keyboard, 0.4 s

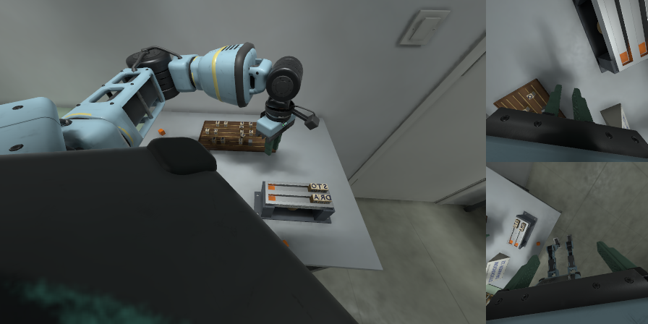R 314 84 -15, 0 100 0, 65 0 -76, 110. L 89 365 348, 0 100 -1, -71 0 -70, 22. Base. Head 50 51. Camera 478, 0 78 63, 100 0 0

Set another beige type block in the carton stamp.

L> a55 f18 w99 e29
